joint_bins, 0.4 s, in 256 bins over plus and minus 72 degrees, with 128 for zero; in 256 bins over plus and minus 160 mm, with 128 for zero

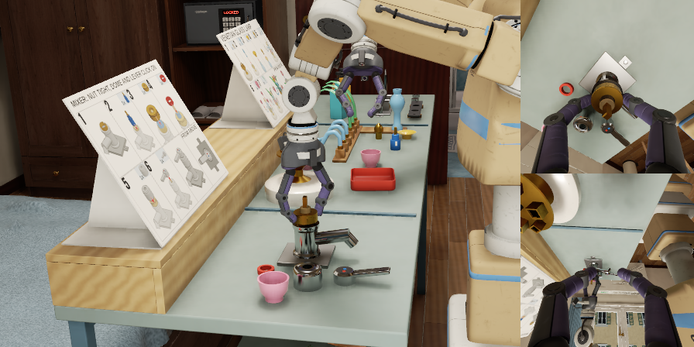R joints 128 58 -122 123 -45 29 -16, 335 -203 220, -1 57 -82, -100 0 0, 30, tips 0 -24 146, 0 23 147. L joints 113 5 -128 92 -53 20 -140, 407 126 95, 0 0 -100, -72 -69 0, 41, tips 0 29 146, 0 -29 147. Torso joints 540. Base. Camera 153 1409 589, 24 -92 -30, -97 -24 -5

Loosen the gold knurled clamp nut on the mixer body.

128 128 128 128 128 128 128 63 128 128 128 128 128 128 119 133 144 125 111 121 210 50 128 120 124 128 138 122 128 128 128 128
